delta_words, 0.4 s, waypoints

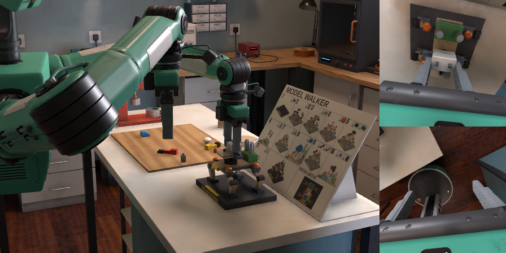R -51 315 1084, 0 100 0, 7 0 -100, 110. L 115 479 1439, 0 100 0, 38 0 -92, 41. Base. Camera 1425, 0 28 96, 100 1 0

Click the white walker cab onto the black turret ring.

R right 0 L down 4 near 1 close 10 B500500500
